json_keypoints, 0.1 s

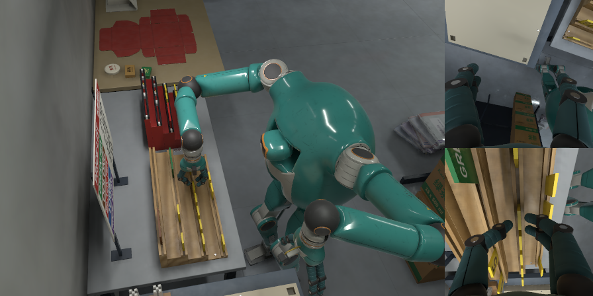R 410 -115 896, 0 -1 -100, -97 24 0, 19, tips 0 -19 146, 12 17 146, -12 18 146. L 332 407 1155, 0 0 -100, 0 -100 0, 126, tips 0 75 145, 12 -74 147, -12 -74 147. Base. Camera 717 689 2083, -30 -58 -76, -90 42 4
{"right": {"points": [410.1, -113.3, 1016.4, 428.7, -119.7, 896.4, 390.6, -110.2, 896.4], "thumb": [0.0, -18.9, 145.8], "index": [11.5, 17.3, 146.3], "middle": [-11.5, 17.5, 146.4]}, "left": {"points": [331.4, 407.2, 1274.6, 332.0, 334.1, 1154.6, 331.9, 480.2, 1154.5], "thumb": [0.0, 75.1, 145.4], "index": [11.5, -74.1, 146.5], "middle": [-11.5, -74.1, 146.5]}, "base": [0.0, 0.0, 0.000]}

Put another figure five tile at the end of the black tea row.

{"right": {"points": [410.1, -113.3, 1004.4, 427.7, -119.5, 884.4, 391.6, -110.4, 884.4], "thumb": [0.0, -16.5, 145.8], "index": [11.5, 15.4, 146.3], "middle": [-11.5, 15.6, 146.4]}, "left": {"points": [331.1, 407.2, 1274.6, 331.6, 334.1, 1154.6, 331.6, 480.2, 1154.6]}, "base": [-0.2, 0.0, 0.000]}
